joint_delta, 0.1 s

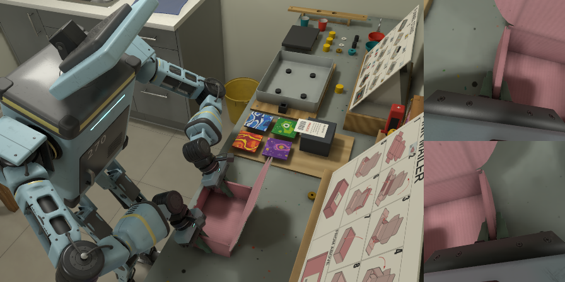R joints 96 32 -105 113 -148 73 -88, 497 -111 22, 55 2 -83, 6 -100 1, 9. L joints 71 32 -77 115 -157 89 -100, 478 113 22, 53 3 -84, 6 -100 0, 10. Torso joints 446. Base. Camera 836 -634 1085, -35 63 -70, 91 42 -7

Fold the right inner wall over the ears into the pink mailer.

R496492497480480490504515 L494506492509466485509536 T499 B500500500
